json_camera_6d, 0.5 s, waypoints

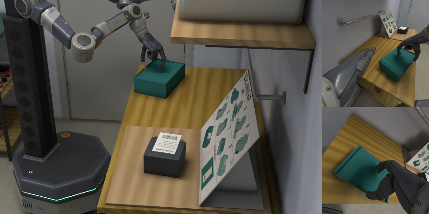R -39 -198 2080, -13 83 54, 91 32 -27, 71, tips 15 5 124, 24 91 126, 6 90 126, -10 40 63, -22 39 57. L 64 -352 2219, -37 93 8, -67 -32 67, 30, tips 56 -104 75, 27 -143 97, 4 -154 102, -18 -145 97, -40 -122 85. Base. Camera 985, 1 -86 -50
{"right": {"position": [-0.039, -0.198, 2.080], "rotation": [0.397, -0.461, 0.794, 0.909, 0.315, -0.272], "gripper": 0.071, "thumb": [0.015, 0.005, 0.124], "index": [0.024, 0.091, 0.126], "middle": [0.006, 0.090, 0.126], "ring": [-0.010, 0.040, 0.063], "little": [-0.022, 0.039, 0.057]}, "left": {"position": [0.064, -0.352, 2.219], "rotation": [-0.647, -0.195, -0.737, -0.668, -0.321, 0.671], "gripper": 0.030, "thumb": [0.056, -0.104, 0.075], "index": [0.027, -0.143, 0.097], "middle": [0.004, -0.154, 0.102], "ring": [-0.018, -0.145, 0.097], "little": [-0.040, -0.122, 0.085]}, "base": [0.000, 0.000, 0.000]}

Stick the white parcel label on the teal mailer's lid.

{"right": {"position": [-0.068, -0.219, 2.020], "rotation": [0.280, -0.493, 0.824, 0.953, 0.038, -0.301], "gripper": 0.090, "thumb": [0.015, -0.005, 0.124], "index": [0.024, 0.100, 0.125], "middle": [0.006, 0.100, 0.126], "ring": [-0.010, 0.040, 0.065], "little": [-0.022, 0.039, 0.059]}, "left": {"position": [0.064, -0.351, 2.217], "rotation": [-0.645, -0.197, -0.738, -0.668, -0.325, 0.670], "gripper": 0.029, "thumb": [0.056, -0.104, 0.075], "index": [0.027, -0.143, 0.097], "middle": [0.004, -0.153, 0.103], "ring": [-0.017, -0.144, 0.098], "little": [-0.040, -0.122, 0.085]}, "base": [0.000, 0.000, 0.000]}
